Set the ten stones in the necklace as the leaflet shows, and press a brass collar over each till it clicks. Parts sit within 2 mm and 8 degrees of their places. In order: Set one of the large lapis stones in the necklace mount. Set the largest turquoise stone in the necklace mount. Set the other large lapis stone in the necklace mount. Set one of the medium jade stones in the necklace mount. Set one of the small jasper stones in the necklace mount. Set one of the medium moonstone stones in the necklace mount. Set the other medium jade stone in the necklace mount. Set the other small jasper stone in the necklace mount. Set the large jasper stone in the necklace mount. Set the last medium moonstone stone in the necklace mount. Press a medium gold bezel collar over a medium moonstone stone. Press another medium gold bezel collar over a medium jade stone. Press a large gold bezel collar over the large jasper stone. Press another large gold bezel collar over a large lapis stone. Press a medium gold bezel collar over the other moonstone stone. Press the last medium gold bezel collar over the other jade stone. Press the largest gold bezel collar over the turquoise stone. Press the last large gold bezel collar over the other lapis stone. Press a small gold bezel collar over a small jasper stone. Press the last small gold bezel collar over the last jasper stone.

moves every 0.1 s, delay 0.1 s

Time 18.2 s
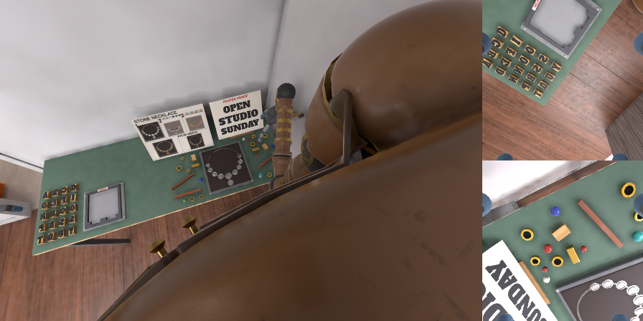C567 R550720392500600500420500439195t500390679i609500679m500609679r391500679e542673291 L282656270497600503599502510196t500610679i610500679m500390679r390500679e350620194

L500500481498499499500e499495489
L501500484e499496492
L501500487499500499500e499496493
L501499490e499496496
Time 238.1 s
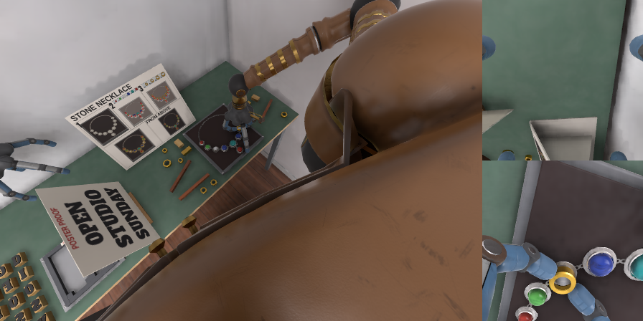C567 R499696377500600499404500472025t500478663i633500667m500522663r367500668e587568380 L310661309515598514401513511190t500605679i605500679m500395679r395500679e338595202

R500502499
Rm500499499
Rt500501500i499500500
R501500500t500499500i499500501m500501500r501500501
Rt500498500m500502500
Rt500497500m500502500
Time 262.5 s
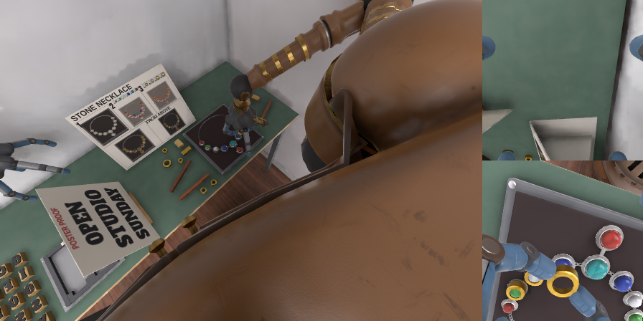C567 R501686361500600500404500471027t500477662i616500677m500524661r384500677e591563379 L310661309515598514401513511190t500605679i605500679m500395679r395500679e338595202

R498509464499500500500
R498505476
R499503486
hold
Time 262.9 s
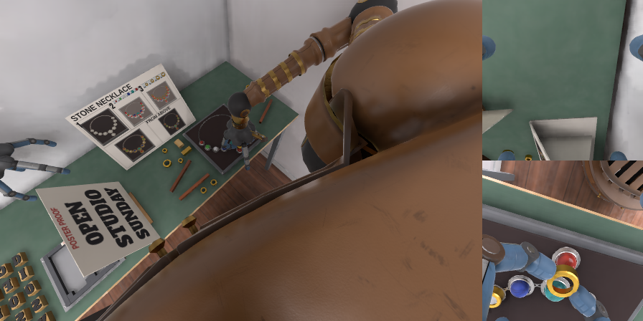C567 R499689348500600499404499471027t500477662i616500677m500524661r384500677e588572380 L310661309515598514401513511190t500605679i605500679m500395679r395500679e338595202

hold
hold
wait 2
R502500499
hold
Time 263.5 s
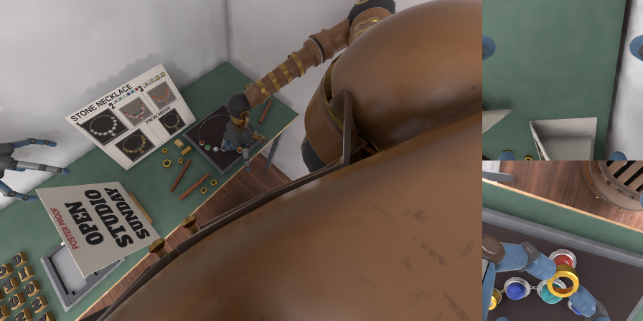C567 R499689347500600499404499471027t500477662i616500677m500524661r384500677e587573380 L310662309515598514401513511190t500605679i605500679m500395679r395500679e338595202

hold
R501499500
hold
Rt500507496m500490494
R501502499t500505497i499500500m500493496
R501504499t500503498m500495497
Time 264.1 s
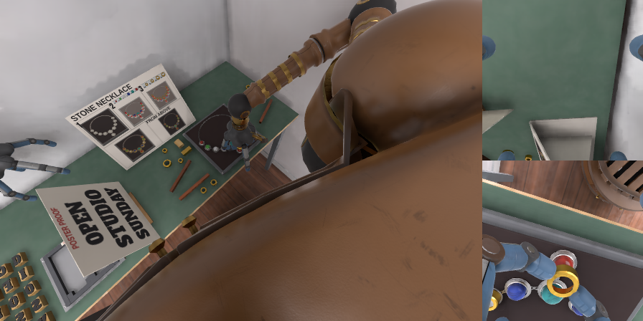C567 R500689347500600499404499471027t500477662i616500677m500524661r384500677e588572380 L310662309515598514401513511190t500605679i605500679m500395679r395500679e338595202

R500504500t500503499m500496498
R500504500t500502499i503500499m500497499r498500499
R501505499t500502499i506500497r495500498
R501505499t500502499i508500496m501498499r492500497
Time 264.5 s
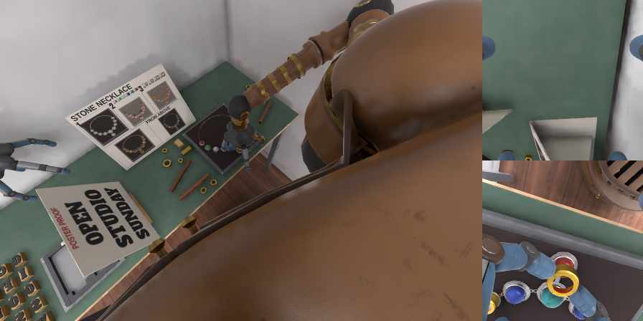C567 R499691347500600499404499471029t500476662i615500677m500524662r384500677e587574380 L310662309515598514401513511190t500605679i605500679m500395679r395500679e338595202

R501504500t500501499i509500495r491500496
R501504500i509500495m500498499r492500495
R501504499i508500496r493500496
R500504499i507500496r494500496
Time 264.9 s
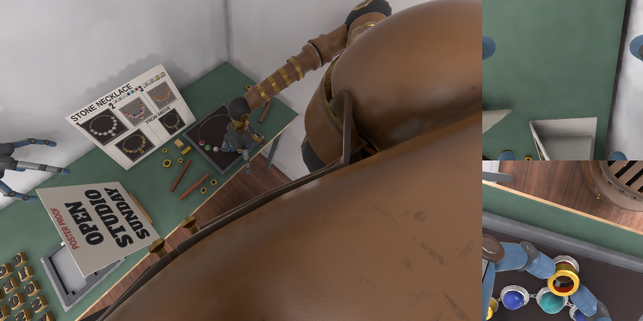C567 R500694348500600499404500471029t500476663i625500672m501525663r374500672e587576380 L310662309515598514401513511190t500605679i605500679m500395679r395500679e338595202

R500504499i505500497r495500497
R501504499i504500497r496500497
R501503500
R501503500i502500498r497500498
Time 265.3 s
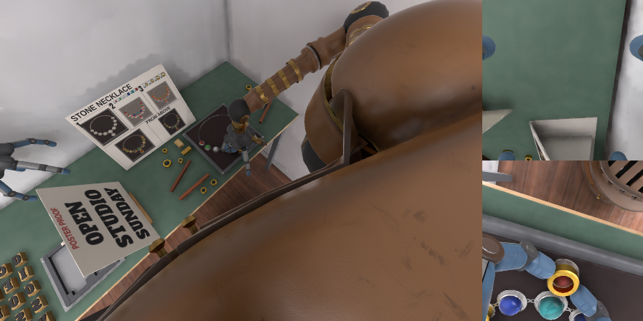C567 R499695347500600499404500471030t500476662i632500668m501525663r368500668e587577380 L310662309515598514401513511190t500605679i605500679m500395679r395500679e338595202

Ri502500499
R501501499m500499499
Rt500501500i499500500m500499500r501500501
Rt500499500i498500501m500501500r502500501
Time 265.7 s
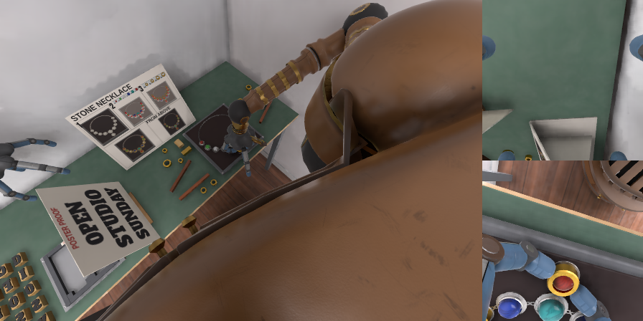C567 R499697347500600499404499471030t500476662i636500666m501525663r364500666e587578380 L310662309515598514401513511190t500605679i605500679m500395679r395500679e338595202

Rt500498500m500501500r501500501
Rt500497500m500502500r501500501
Rm500502500r502500501
Rm500502500r500500499
Rr501500500
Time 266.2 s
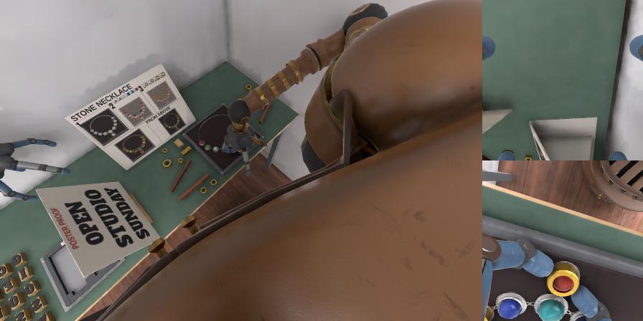C567 R499697348500600499404499471035t500473663i634500666m501527663r365500666e587578380 L310662309515598514401513511190t500605679i605500679m500395679r395500679e338595202

Rr502500501
hold
Rr503500502
Rr503500502
Rr503500503
Rr503500503
R501496499500500499500
R501491499
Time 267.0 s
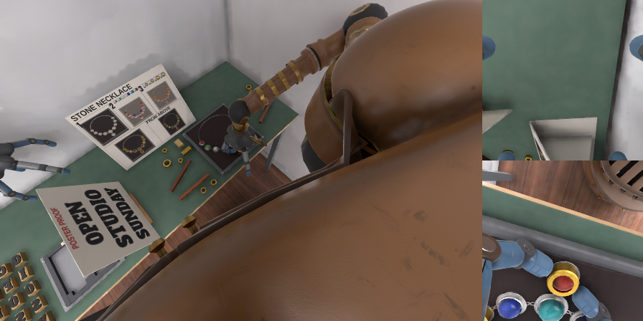C567 R499697347500600500404499471036t500473663i634500667m501528663r365500667e587578380 L310662309515598514401513511190t500605679i605500679m500395679r395500679e338595202

R500491499500500500500i501500499r499500499
R500493499t500499500i506500496r492500494
R501496499i509500494r489500492
Ri508500494m499500500r490500492
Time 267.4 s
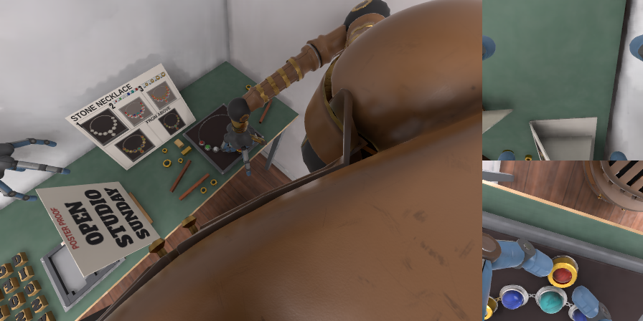C567 R499693347500600500404500471036t500472663i638500664m501528663r363500665e587576380 L310662309515598514401513511190t500605679i605500679m500395679r395500679e338595202

Ri505500496r494500495
Rt500506500i503500497m500495500r496500496
Rt500511500m500489500r498500498
Rt500512500m500488500
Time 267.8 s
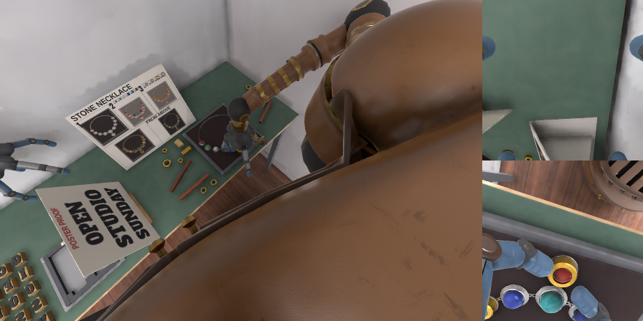C567 R499693347500600500404500471031t500475663i644500660m500526663r355500658e587576380 L310662309515598514401513511190t500605679i605500679m500395679r395500679e338595202

Rt500501499i502500498m500497498
Rt500507495i500500499m500488492r504500504
Rt500504500i503500497m500496500r499500500
Rt500506497i502500498m500491495r503500502
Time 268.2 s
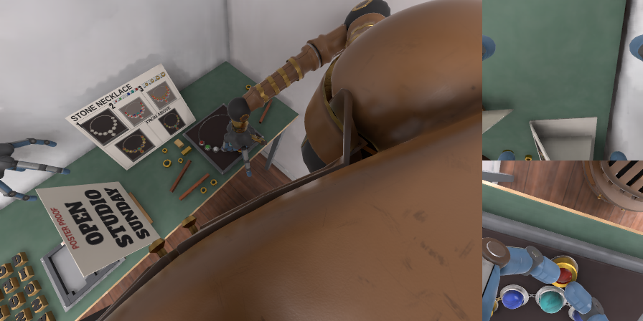C567 R499693347500600500404500471010t500485660i641500662m500514659r355500659e587576380 L310662309515598514401513511190t500605679i605500679m500395679r395500679e338595202

Rt500510493i500500499m500485489r504500503
Rt500500501i505500495m500500501r498500498
Rt500503500i504500497m500496499r497500497
R501502499t500496505i508500493m500507507r492500493
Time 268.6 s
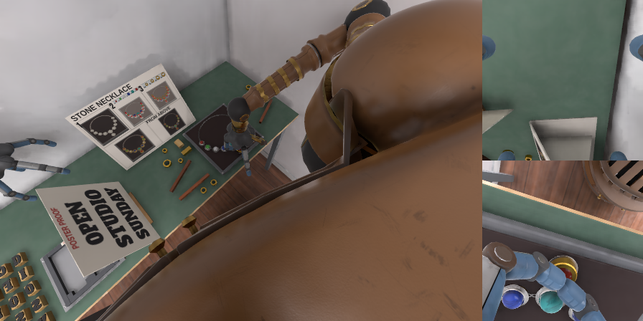C567 R499693347500600500404500471000t500490658i638500664m500506656r362500664e587576380 L310662309515598514401513511190t500605679i605500679m500395679r395500679e338595202

R501505499i505500496r495500496
R501508500i504500496e494505501
R501510500i502500498m500504503r495500496e494506501
R501513500t500497504m500505504e495507501
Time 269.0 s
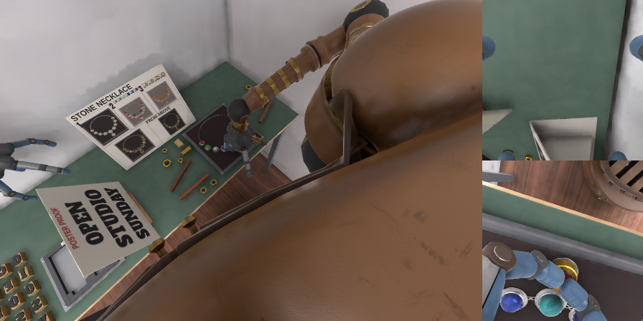C567 R499694348500600500404500471002t500489660i645500658m500510659r356500660e586576380 L310661310515598514401513511190t500605679i605500679m500395679r395500679e338595202

R501514500t500496505m500505506e495510500
R501515500t500499503i499500501m500500502r500500499
Rt500505499i493500506m500491496r503500502
R501510500t500504499i494500505m500493497r501500500
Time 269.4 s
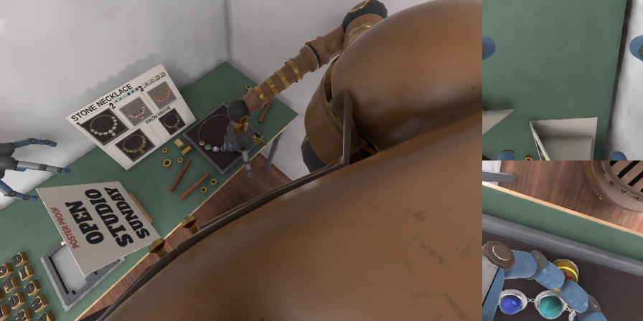C567 R499695348501600500404501471001t500489657i645500658m500510657r357500661e585577381 L310662310515598514402513511190t500605679i605500679m500395679r395500679e338595203

R500503500t500499503i498500502m500500503r497500497
R500496500t500491507i504500497m500510507r497500497
R501491499t500489507i505500496m500513508
R501491498t500490506i503500497m500512506
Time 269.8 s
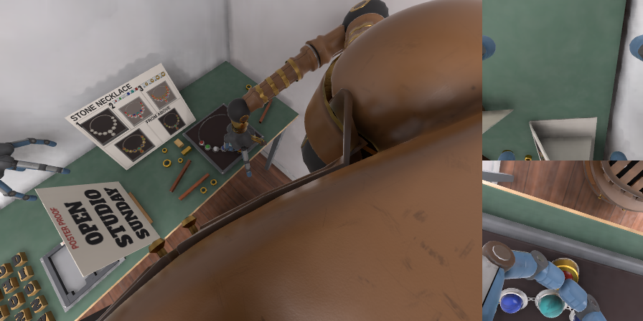C567 R499694348500600500404500471000t500489658i643500661m500509657r362500665e586576380 L310661310515598514402513511190t500605679i605500679m500395679r395500679e338595202

R501495499t500496502m500506502r495500496
Rm500502501r494500495
Rt500501500i504500496
Rr495500496
R501500504500501500500t500495500m500506500r495500496
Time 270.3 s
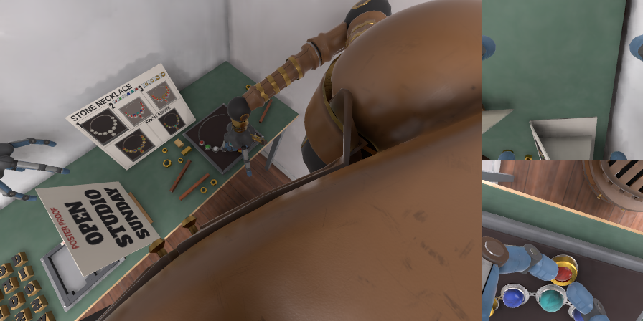C567 R499692347500600500404500471020t500480663i642500661m500520663r362500665e586575380 L310661309515598514401513511190t500605679i605500679m500395679r395500679e338595202

R502499512500504500500t500490500m500510500r495500496
R504496521500508500500r495500495
R506491531500512500500i504500496
R506488536501515500500r496500496
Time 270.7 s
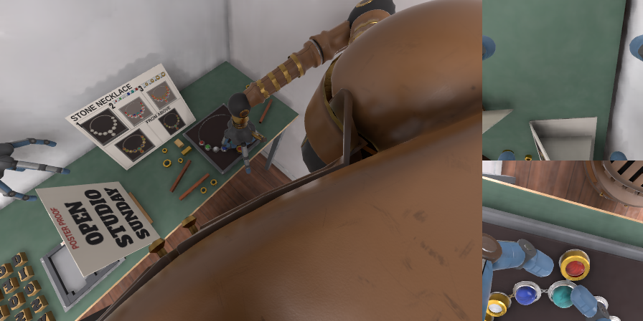C567 R500692353500600500403500477036t500472663i643500660m500528663r357500661e589573379 L310661309515598514402513511190t500605679i605500679m500395679r395500679e338595202

R505486534500517500500r497500497
R505486531500518500500r497500497
R505487529501517500500
R504488527501517500500r497500497e505492498
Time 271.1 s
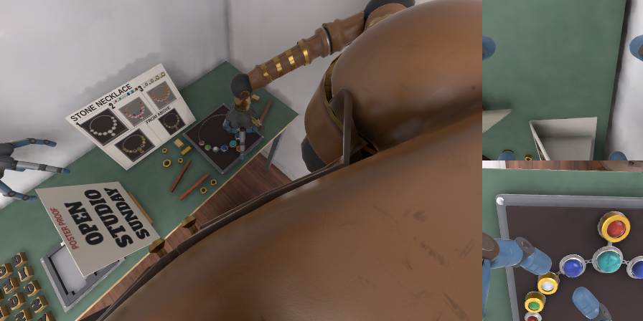C567 R503686368501600499400501503040t500470663i643500660m500530663r359500662e595568376 L310661309515598514401513511190t500605679i605500679m500395679r395500679e338595202

R504490527500517500500r497500497
R504492526500517500500r494500494
R504494526501517500500r493500494
R504496526501517500500
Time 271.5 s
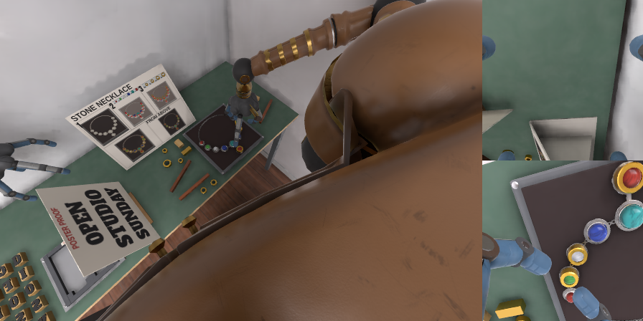C567 R504682381501600499404501530040t500470663i643500660m500530663r361500664e598566375 L310662309515598514401513511190t500605679i605500679m500395679r395500679e338595202

R504498525500517500500r496500497
R504499525500517500500r497500497
R504499525501517500500e498504501
R504499525501517500500e496503502
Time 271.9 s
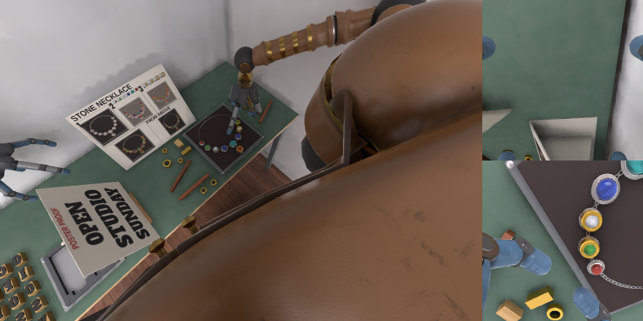C567 R506681392501600499416501554040t500470663i643500660m500530663r356500659e599568374 L310662309515598514401513511190t500605679i605500679m500395679r395500679e338595202

R504500524501517500500e496505502
R504501524501517500500e496506502
R503502524501517500500e494507503
R503502525501517500500e494507503
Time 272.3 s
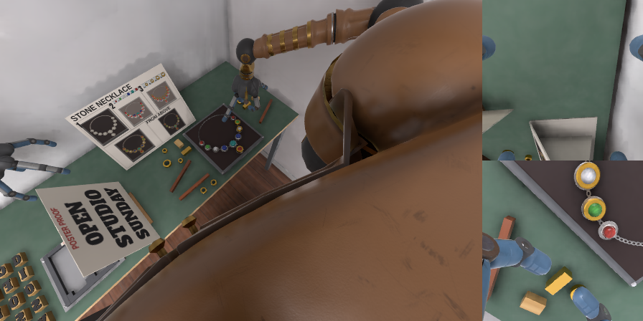C567 R508681404501600499434501575040t500470663i643500660m500530663r354500657e599569374 L310662309515598514401513511190t500605679i605500679m500395679r395500679e338595202

R504502525500517500500e494506503
R504501525500517500500
R503502525501517500500
R503503526501517500500
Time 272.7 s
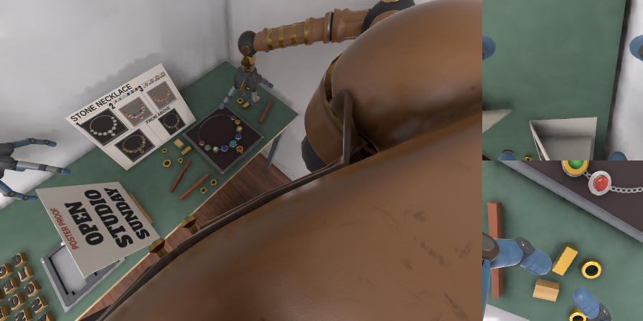C567 R509682414501600499453501588040t500470663i643500660m500530663r354500657e597572375 L310661309515598514401513511190t500605679i605500679m500395679r395500679e338595201

R504504527501517500500
R504505528501517500500
R504505529501517500500e486507506
R504507529501517500500e482508508
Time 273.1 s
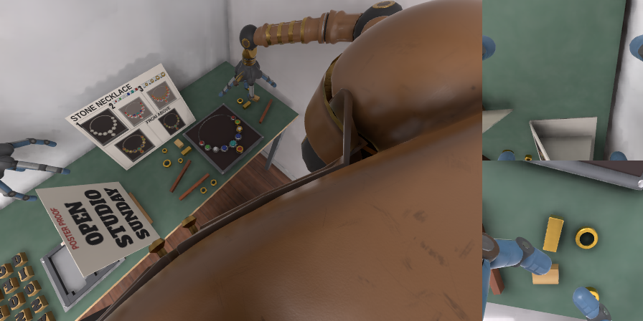C567 R511684428500600499482501598040t500470663i643500660m500530663r354500657e593576376 L310661309515598514401513511190t500605679i605500679m500395679r395500679e338595201

R504510531501517500500e480511508
R504513533501516500500
R504514534501516500500
R503513529501513500500
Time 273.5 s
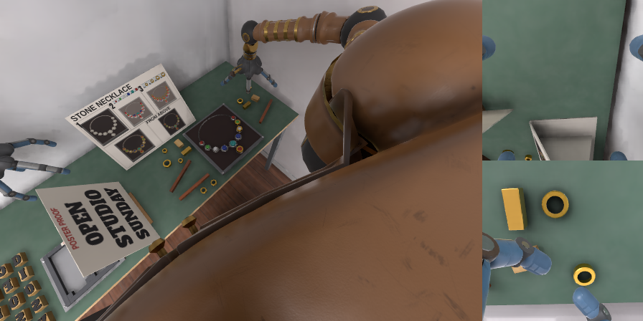C567 R512688441500600499506501600040t500470663i643500660m500530663r354500657e586581379 L310661309515598514401513511190t500605679i605500679m500395679r395500679e338595201

R503509520502508500500
R502505510502503500500
R501501503
R500499499501500500500
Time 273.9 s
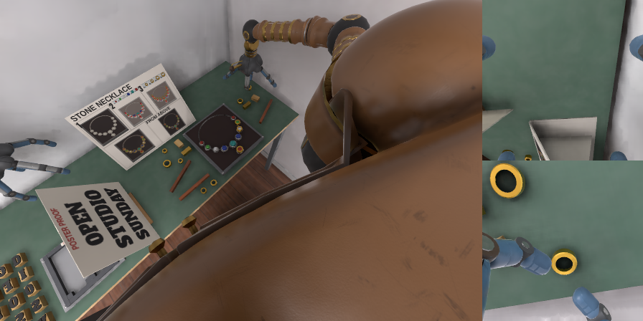C567 R514694452500600499523501597040t500470663i643500660m500530663r354500657e580585380 L311662309515598514401513511190t500605679i605500679m500395679r395500679e338595201

hold
hold
hold
hold
hold
